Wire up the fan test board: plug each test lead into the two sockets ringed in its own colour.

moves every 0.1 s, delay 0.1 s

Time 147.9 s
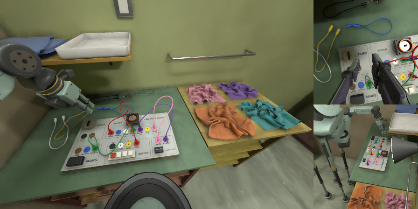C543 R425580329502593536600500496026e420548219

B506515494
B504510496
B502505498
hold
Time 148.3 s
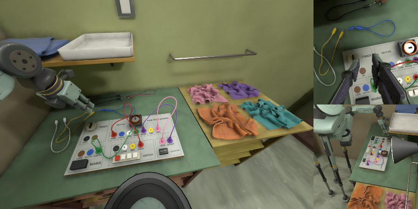C543 R425580329502593536600500496026e419548220

hold
hold
hold
R500501501
R502505504504500500500
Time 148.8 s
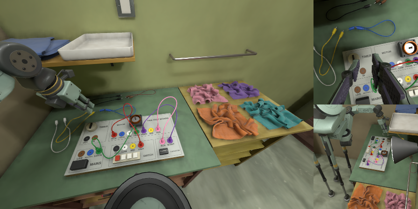C543 R425580329502593536600500496026e419548220

R503512508508500500500
R504522512513500499500
R506531515515500499500
R509539520514500499500
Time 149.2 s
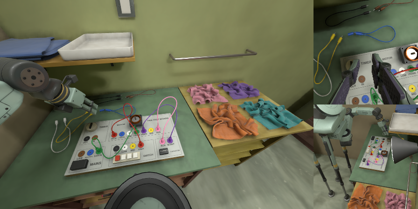C543 R427587333502588548600500496026e418554217

R511544525510500500500
R513547531504502500500
R512546537499504500500
R511542545494510501500
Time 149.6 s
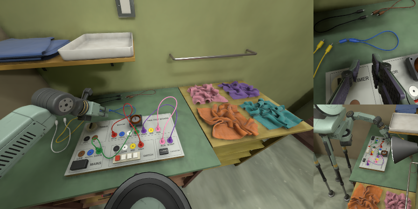C543 R431605344504582557600500494026e414566218

R509535550491515502500
R507525556489522503500
R505516558488525504500
R505507560488528505500
